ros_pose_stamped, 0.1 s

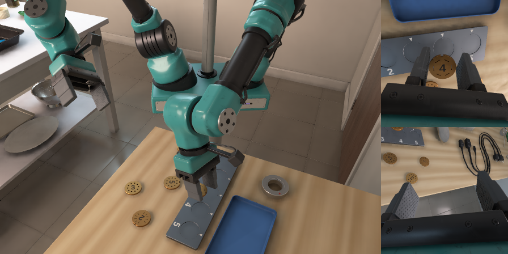R 563 -346 249, 77 41 -49, 64 -49 60, 94. L 691 -89 80, 30 17 -94, 70 -71 10, 44. Camera 1143 -146 637, -77 5 -63, 6 100 0
right_pose: {position: {x: 0.5627, y: -0.3462, z: 0.2486}, orientation: {x: 0.701, y: 0.503, z: 0.502, w: 0.068}}
right_gripper: {position: 0.0940}
left_pose: {position: {x: 0.6915, y: -0.0886, z: 0.0796}, orientation: {x: -0.908, y: -0.382, z: -0.171, w: 0.019}}
left_gripper: {position: 0.0439}

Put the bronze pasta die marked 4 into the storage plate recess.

right_pose: {position: {x: 0.5626, y: -0.3461, z: 0.2487}, orientation: {x: 0.700, y: 0.503, z: 0.502, w: 0.068}}
left_pose: {position: {x: 0.6934, y: -0.0961, z: 0.0733}, orientation: {x: -0.896, y: -0.396, z: -0.187, w: 0.078}}
left_gripper: {position: 0.0340}
